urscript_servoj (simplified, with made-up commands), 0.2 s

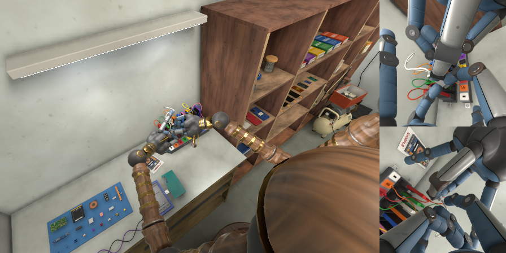R joints 31 8 -55 107 21 -51 10, 731 71 281, 69 55 -47, 59 -6 80, 0, tips 0 33 117, 17 0 178, 0 -8 151, -18 0 179. L joints 62 26 -75 90 83 -55 28, 743 87 249, 42 -83 -37, -88 -47 4, 10, tips 0 15 161, 129 0 171, 0 -15 161, -128 0 172. Torso joints 643. Base. Camera 138 368 1020, 55 -38 -74, -59 -81 -3
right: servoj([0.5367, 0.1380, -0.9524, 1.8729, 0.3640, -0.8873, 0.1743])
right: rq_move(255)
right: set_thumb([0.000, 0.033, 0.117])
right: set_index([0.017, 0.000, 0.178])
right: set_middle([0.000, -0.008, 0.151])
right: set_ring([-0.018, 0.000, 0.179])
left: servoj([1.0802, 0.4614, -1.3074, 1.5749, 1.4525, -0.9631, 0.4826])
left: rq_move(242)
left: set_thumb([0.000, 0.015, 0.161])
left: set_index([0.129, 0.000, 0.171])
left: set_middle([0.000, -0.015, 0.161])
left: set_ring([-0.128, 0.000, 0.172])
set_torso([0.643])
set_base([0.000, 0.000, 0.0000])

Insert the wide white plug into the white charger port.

right: servoj([0.5091, 0.1680, -0.9543, 1.8315, 0.3562, -0.8540, 0.2059])
right: set_thumb([0.000, 0.035, 0.122])
right: set_middle([0.000, -0.021, 0.139])
left: servoj([1.0823, 0.4603, -1.3082, 1.5769, 1.4523, -0.9644, 0.4823])
left: rq_move(255)
left: set_thumb([0.000, 0.002, 0.151])
left: set_middle([0.000, 0.005, 0.145])
set_base([0.000, 0.000, 0.0002])
